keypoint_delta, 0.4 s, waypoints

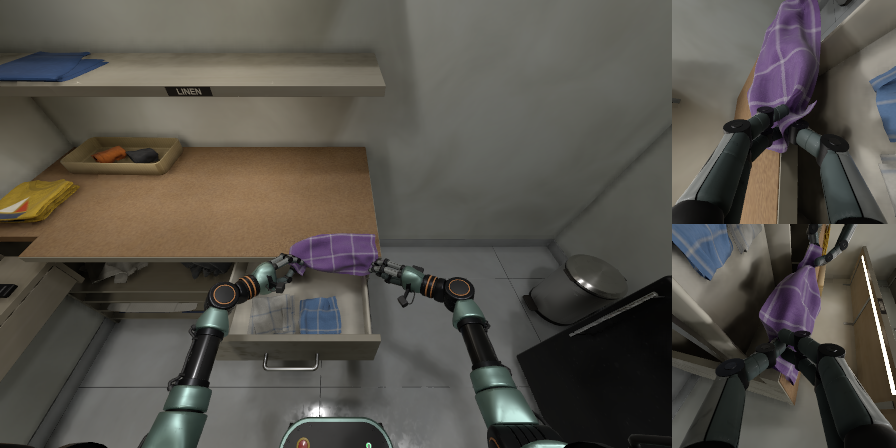R 119 662 413, -81 28 51, -29 -96 6, 0, tips 0 -7 146, 12 2 147, -12 2 148. L -120 651 424, 64 36 68, 0 88 -47, 0, tips 0 3 145, 12 -2 148, -12 -2 146. Base. Head 0 48. Camera 1465, 0 74 67, 100 0 0

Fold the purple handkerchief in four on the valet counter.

R502493489t500526484i500479488m500478487 L500500500t500476484i500522487m500518490
